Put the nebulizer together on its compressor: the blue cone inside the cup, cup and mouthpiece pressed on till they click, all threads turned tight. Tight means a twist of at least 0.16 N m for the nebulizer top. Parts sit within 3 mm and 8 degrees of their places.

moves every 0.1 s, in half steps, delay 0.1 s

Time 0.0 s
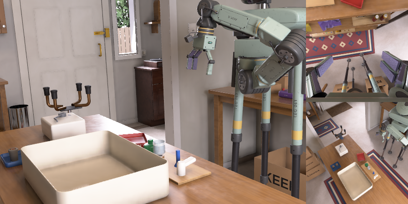C511 R543543607483599501460492591120e615519551

hold
B503498500
B509491500
B518483500
B527475500
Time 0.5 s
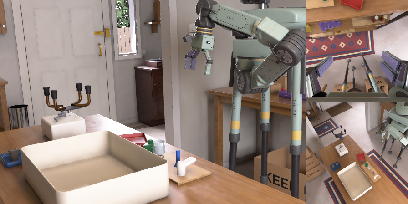C511 R540543607483599501460492591120e612519551

B534468500
B539464500
B539464500
B538465500
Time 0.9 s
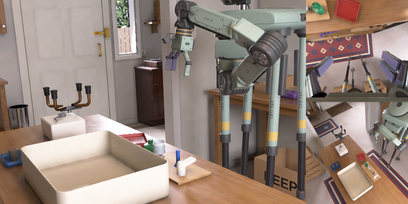C511 R519544607484599501460492591120e593520551

B536468501
B531472500
B522479500
B513487500
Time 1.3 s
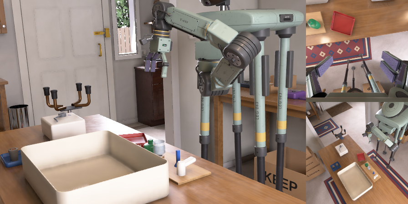C511 R498544606484599501460492591120e572519550

hold
hold
hold
hold
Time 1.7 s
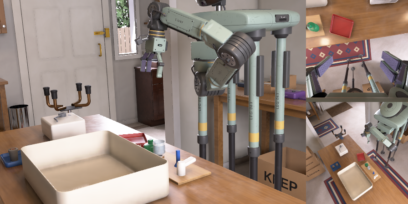C511 R496543606484599501460492591120e567519550

hold
hold
hold
R500502474497494501460
R500504443493488503460
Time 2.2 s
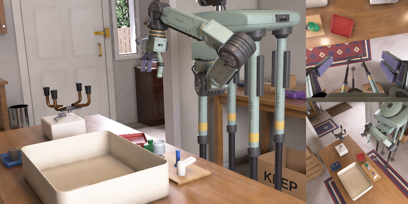C511 R496543606483599501460492591120e568520550

R501506416491482504460
R502508400488478504460
R503508395488478504460e567504514
R502508392490478505460e565498520
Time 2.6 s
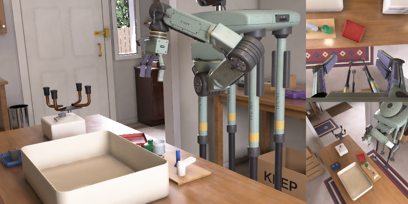C511 R496545590482598493449497586099e576524550

R503506395489478507460
R501508390487478506468
R502508392487478506500
R503508395487478509500e542494520
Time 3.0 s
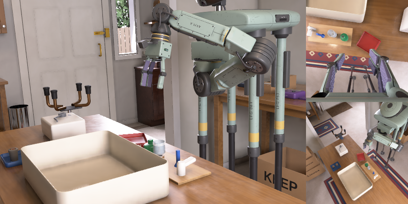C511 R497547566480596482435501576063e587526552

R502510392486478510500e543490522
R503516395487480509500
R499532400486478510500
R500550407486478510500
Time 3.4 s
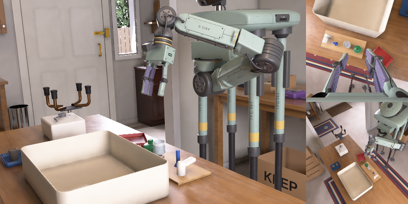C511 R497549543478593471424502565049e594526555

R500562422488478511500
R501564439488480511500
R502550456490486508500
R500534474494492506500
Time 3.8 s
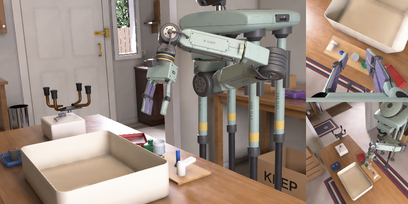C511 R497562526477589460414501551049e598533554

R498516489
hold
hold
hold
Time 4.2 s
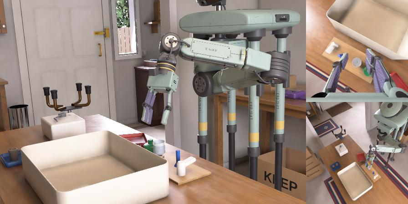C511 R497566522476587457412500548049e599536554

hold
R502520504500494500500
R506542506500490500500
R506554506500488500500
R504556505500490500500
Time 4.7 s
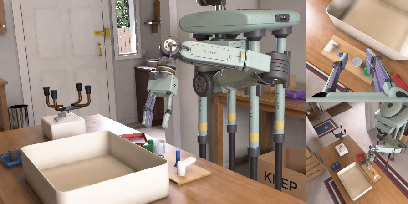C511 R498572523478587456410500544049e600538554

R502552504500494500500
R501550503
R500548500
R500546500
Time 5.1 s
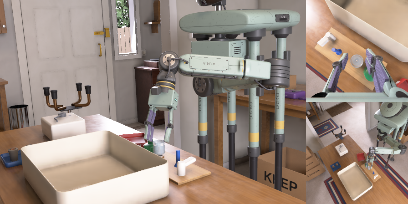C511 R498583523480587455408500540049e600542553

R500538500
R500526500
hold
R501504503
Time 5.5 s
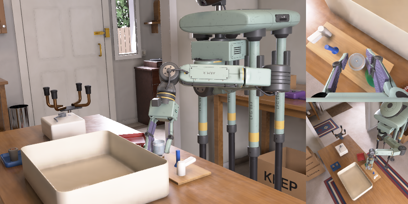C511 R498592523480587455408500540049e601546553

hold
R500500500
R498500499500500500479
R500500500
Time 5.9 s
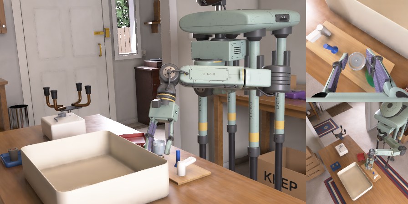C511 R498592524480587455408500540049e601546553

hold
hold
hold
hold
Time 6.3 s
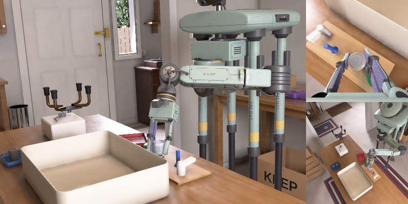C511 R498592524480587455408500540037e601546553

hold
hold
hold
hold
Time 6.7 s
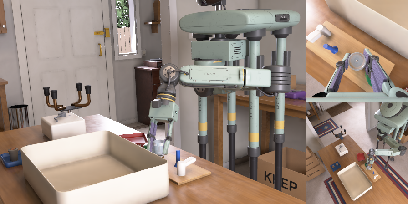C511 R498592524480587455408500540036e601546553

R500470500
R495442504500502500500
R476434527500508500500
R453440551500516500500
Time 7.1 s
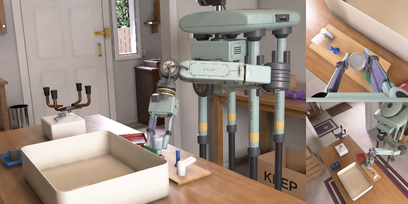C511 R498585524480587455409500541036e600543553

R440456568500522500500
R432472578500526500500
R426478583500528500500
R426480583500528500500
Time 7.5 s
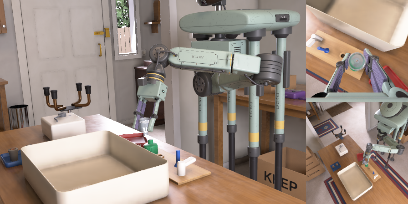C511 R486575538473587458416500554036e590536550

R427478582502528501500
R430480581502528501500
R430480581502528501500e424488490
R428478584499528502500e417488492
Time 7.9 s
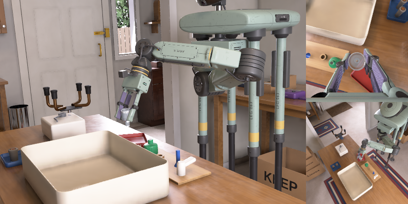C511 R470571556465587465429500571036e575531547

R430480581499526502500
R430482581500526500500
R427482582502528501500
R427484582502528501500
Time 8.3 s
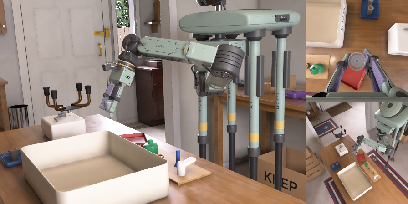C511 R454566575459587473445501584036e556527546

R429488583500528500500
R426490586499528502500
R428492584501528503500e406518518
R428494584502528501500e400536519
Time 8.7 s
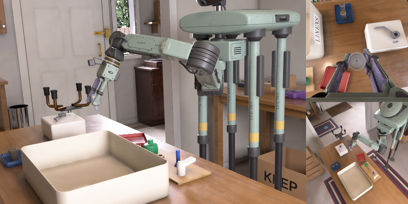C511 R438563593454587482464501593036e536524550

R431500579500526500500e409526528
R435500577499524502500
R445500564501520503500
R457500549502516501500
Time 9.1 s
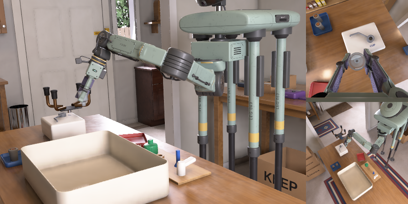C511 R422563611452587491484501599036e516529556

R471500531502512501500
R484500518
R493500507499502502500
hold
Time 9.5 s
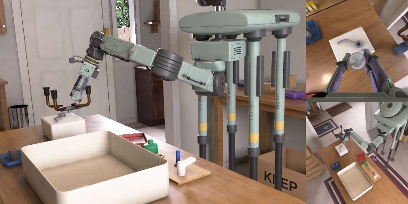C511 R415563619451587496492500600036e509530560

hold
hold
hold
R478506500
R453510499
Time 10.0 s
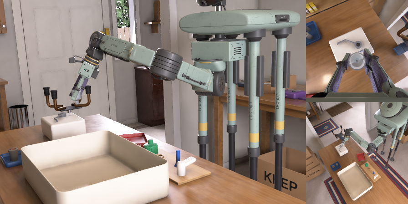C511 R415563619450587496493500600036e509529560

R441514500
R441514500
R451514499
R465518499
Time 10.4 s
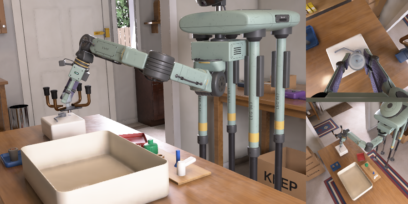C511 R403566619451587496493500600036e501531565

R483522501
R494524501
R499524502
R500524500
